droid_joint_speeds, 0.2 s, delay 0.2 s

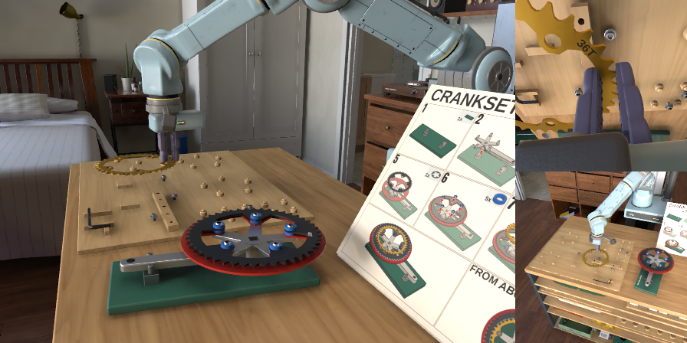R joints -3 60 -31 69 12 69 31, 690 -144 933, 0 -1 -100, -99 -15 0, 12. Torso joints 580. Base. Camera 822 714 1156, -34 -89 -29, -93 35 1

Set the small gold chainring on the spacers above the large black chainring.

[-0.27, -0.23, 0.31, 0.41, -0.23, -0.36, -0.67, 1.00, 0.000, 0.000, 0.000, 0.00]
